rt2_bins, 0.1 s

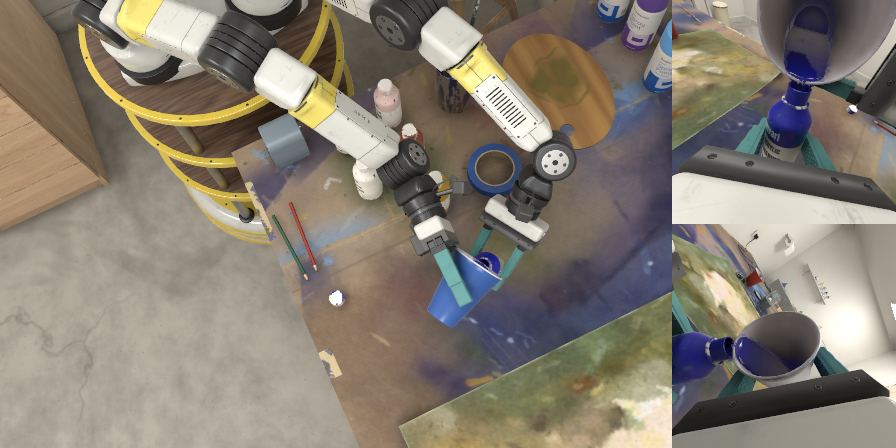R 874 210 227, 99 -1 -15, 14 -27 95, 78. L 824 273 112, 38 -68 -63, -88 -48 -1, 53. Camera 1140 37 1517, -36 2 -93, 40 91 -14

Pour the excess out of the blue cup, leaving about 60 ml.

0 129 128 128 127 126 128 76 128 128 128 128 128 128 143
